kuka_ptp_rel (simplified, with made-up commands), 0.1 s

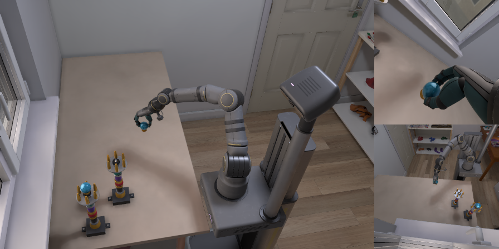R joints 101 40 59 95 -23 30 -20, 395 -387 235, 0 0 -100, 93 -37 0, 34, tips 13 14 105, 20 61 105, 6 61 105. Torso joints 572. Base. Camera 498 839 1453, -18 -69 -70, -98 20 5

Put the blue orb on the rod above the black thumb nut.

PTP_REL {A1 0.09, A2 -1.81, A3 2.41, A4 0.17, A5 1.39, A6 1.88, A7 -0.23}
GRIP(19.3)
